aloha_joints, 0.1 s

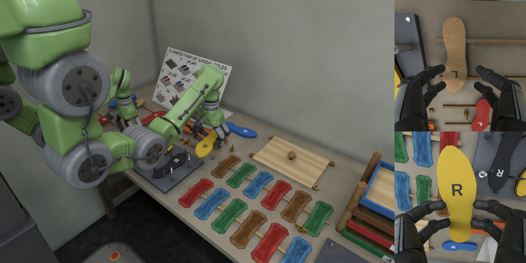R joints -3 -9 62 60 120 147 22, 507 -175 119, 0 0 -100, -19 98 0, 42, tips 18 -30 130, 18 28 130, -18 25 130, -18 -26 130. L joints -4 -20 36 97 119 148 33, 400 179 49, 0 0 -100, 1 100 0, 55, tips 19 35 146, 18 -35 146, -18 -36 146, -18 36 146. Torso joints 738. Base. Camera -74 -647 709, 59 55 -59, 67 -74 -1
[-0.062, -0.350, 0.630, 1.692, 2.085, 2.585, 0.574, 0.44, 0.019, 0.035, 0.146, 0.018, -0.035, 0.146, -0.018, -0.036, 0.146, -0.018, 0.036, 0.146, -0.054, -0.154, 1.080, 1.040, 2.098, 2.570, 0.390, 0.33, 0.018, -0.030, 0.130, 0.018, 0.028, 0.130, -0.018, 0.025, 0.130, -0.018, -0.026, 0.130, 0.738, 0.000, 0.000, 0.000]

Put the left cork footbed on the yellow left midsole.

[-0.102, -0.425, 0.606, 1.777, 2.096, 2.571, 0.627, 0.44, 0.019, 0.036, 0.146, 0.018, -0.036, 0.146, -0.018, -0.037, 0.146, -0.018, 0.037, 0.146, -0.085, -0.240, 1.151, 1.038, 2.130, 2.532, 0.121, 0.22, 0.018, -0.025, 0.128, 0.018, 0.021, 0.127, -0.018, 0.019, 0.128, -0.018, -0.018, 0.128, 0.738, 0.000, 0.000, 0.000]
